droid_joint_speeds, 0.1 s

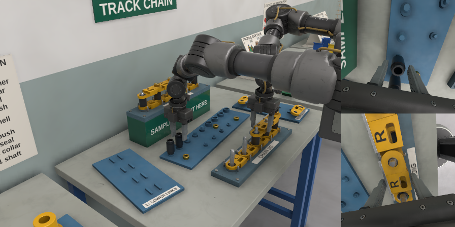R joints 97 12 -114 122 -67 -6 110, 396 -99 97, 1 0 -100, -100 3 -1, 57. L joints 94 -2 -129 52 -59 26 58, 647 109 73, 0 0 -100, -100 3 0, 44. Torso joints 805. Base. Camera -21 951 667, 58 -70 -42, -78 -63 -4

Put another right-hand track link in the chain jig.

[0.00, 0.00, 0.00, 0.00, 0.00, 0.00, 0.00, 0.44, -0.04, -0.02, -0.02, -0.07, 0.02, 0.02, -0.03, 0.60, -0.001, 0.000, 0.000, 0.00]
